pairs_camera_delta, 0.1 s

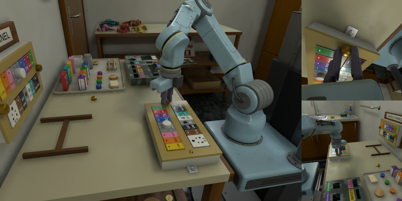R 62 -6 707, -2 87 49, 67 -35 66, 21. Camera 388, 2 -87 -48

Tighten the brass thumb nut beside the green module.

position x=+2 y=+2 z=-3 rotation rx=+0.0 ry=+21.8 rz=+12.2 grip=-5
